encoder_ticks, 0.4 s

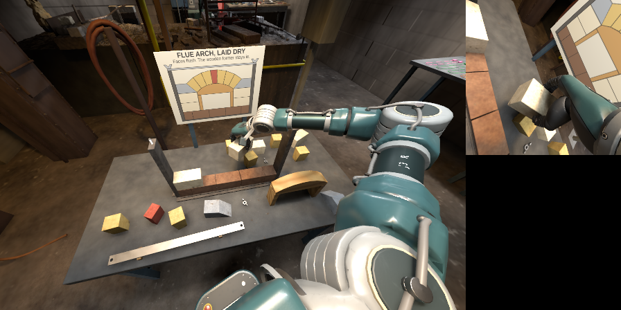R joints 98 74 -113 108 64 -41 22, 546 -315 187, 6 -16 -99, 93 37 0, 51, tips 15 14 125, 24 80 125, 7 80 125, -10 43 56, -22 42 51. Torso joints 684. Base. Camera 123 -43 683, 58 -32 -75, -48 -88 0
3162,2890,757,3274,2771,1580,2298,51,15,14,125,24,80,125,7,80,125,-10,43,56,-22,42,51,684,0,0,2048

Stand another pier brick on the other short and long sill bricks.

3110,3013,768,3448,2508,1371,2733,36,19,54,113,22,58,121,6,58,119,-10,43,56,-22,42,51,684,0,0,2048
